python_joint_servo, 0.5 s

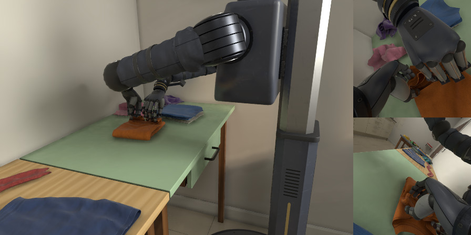R joints 56 48 -74 95 117 -55 -72, 457 -99 847, -4 28 -96, -13 95 28, 35, tips 15 22 124, 21 74 125, 4 71 125, -14 73 122, -29 73 110. L joints 73 1 -82 57 81 -68 -29, 567 -84 847, -4 28 -96, -13 95 28, 37, tips 15 -21 125, 21 -72 126, 4 -73 125, -14 -73 123, -29 -74 110. Torso joints 684. Base. Camera -120 818 1201, 44 -84 -31, -89 -45 -4
right.servo_j([0.971, 0.836, -1.292, 1.665, 2.040, -0.960, -1.252])
right.gripper.move(0.035)
right.move_thumb(0.015, 0.022, 0.124)
right.move_index(0.021, 0.074, 0.125)
right.move_middle(0.004, 0.071, 0.125)
right.move_ring(-0.014, 0.073, 0.122)
right.move_little(-0.029, 0.073, 0.110)
left.servo_j([1.266, 0.010, -1.433, 0.996, 1.412, -1.194, -0.500])
left.gripper.move(0.037)
left.move_thumb(0.015, -0.021, 0.125)
left.move_index(0.021, -0.072, 0.126)
left.move_middle(0.004, -0.073, 0.125)
left.move_ring(-0.014, -0.073, 0.123)
left.move_little(-0.029, -0.074, 0.110)
torso.move(0.684)
base.move(0.000, 0.000, 0.000)

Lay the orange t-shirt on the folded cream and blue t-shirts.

right.servo_j([1.155, 0.755, -1.444, 1.762, 1.707, -1.017, -0.853])
right.gripper.move(0.045)
right.move_thumb(0.015, 0.016, 0.124)
right.move_index(0.021, 0.077, 0.125)
right.move_middle(0.004, 0.077, 0.125)
right.move_ring(-0.013, 0.076, 0.122)
right.move_little(-0.028, 0.079, 0.109)
left.servo_j([1.136, 0.213, -1.304, 1.218, 1.468, -0.999, -0.594])
left.gripper.move(0.045)
left.move_thumb(0.015, -0.017, 0.125)
left.move_index(0.021, -0.077, 0.125)
left.move_middle(0.004, -0.077, 0.125)
left.move_ring(-0.012, -0.077, 0.122)
left.move_little(-0.027, -0.079, 0.109)
